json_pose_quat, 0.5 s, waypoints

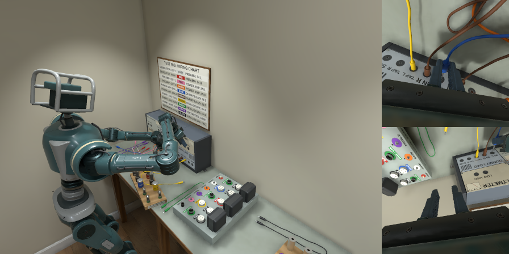R 529 -200 1114, 49 0 -87, 0 100 0, 28. L 603 41 862, 40 -19 -90, -2 98 -21, 14. Base. Camera -146 -1116 1779, 56 70 -44, 77 -64 -2
{"right": {"position": [0.529, -0.200, 1.114], "rotation": [0.255, 0.000, 0.967, 0.001], "gripper": 0.028}, "left": {"position": [0.603, 0.041, 0.862], "rotation": [0.201, -0.031, 0.974, -0.103], "gripper": 0.014}, "base": [0.000, 0.000, 0.000]}

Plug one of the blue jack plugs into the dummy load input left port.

{"left": {"position": [0.623, 0.042, 0.862], "rotation": [0.198, -0.022, 0.975, -0.102], "gripper": 0.000}}
